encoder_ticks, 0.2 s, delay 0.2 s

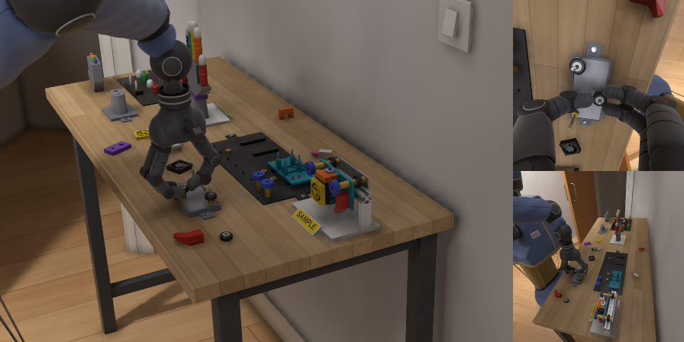R joints 136 37 -124 129 -65 24 -21, 589 -179 28, 0 0 -100, -95 -30 0, 13, tips 0 -19 158, 15 16 160, -15 17 160. Torso joints 404. Base. Camera 450 -1667 759, 17 89 -42, 98 -21 -5
3590,2473,636,3515,1305,2326,1806,13,0,-19,158,15,16,160,-15,17,160,404,0,0,2048

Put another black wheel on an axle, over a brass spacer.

3585,2473,636,3516,1307,2320,1807,0,0,-18,157,15,14,159,-15,14,159,404,0,0,2048
